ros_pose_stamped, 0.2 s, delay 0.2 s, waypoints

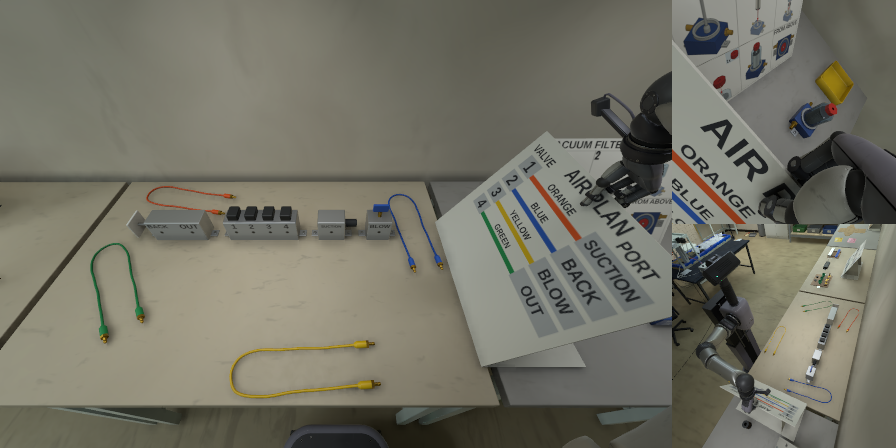R 486 -479 1147, 1 33 -95, -3 -94 -33, 0, tips 12 30 104, 20 40 105, 3 41 104, -9 37 47. Base. Head 0 49. Camera 129 -3 1492, 66 0 -75, 0 -100 0
pose: {position: {x: 0.4863, y: -0.4785, z: 1.1469}, orientation: {x: -0.986, y: 0.017, z: -0.003, w: 0.165}}
gripper: {position: 0.0000}
thumb: {thumb_x: 0.0117, thumb_y: 0.0301, thumb_z: 0.1044}
index: {index_x: 0.0203, index_y: 0.0399, index_z: 0.1048}
middle: {middle_x: 0.0032, middle_y: 0.0411, middle_z: 0.1036}
ring: {ring_x: -0.0087, ring_y: 0.0370, ring_z: 0.0471}
base: {forward: 0.0000, left: 0.0000, turn_left: 0.000}
head: {pan: 0.002, tilt: 0.850}

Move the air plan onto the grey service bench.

pose: {position: {x: 0.4866, y: -0.4812, z: 1.1452}, orientation: {x: -0.986, y: 0.017, z: -0.004, w: 0.164}}
thumb: {thumb_x: 0.0137, thumb_y: 0.0512, thumb_z: 0.0954}
index: {index_x: 0.0153, index_y: 0.0269, index_z: 0.0978}
middle: {middle_x: 0.0051, middle_y: 0.0375, middle_z: 0.1006}
ring: {ring_x: -0.0087, ring_y: 0.0369, ring_z: 0.0470}
base: {forward: 0.0001, left: 0.0000, turn_left: 0.000}
head: {pan: 0.003, tilt: 0.850}
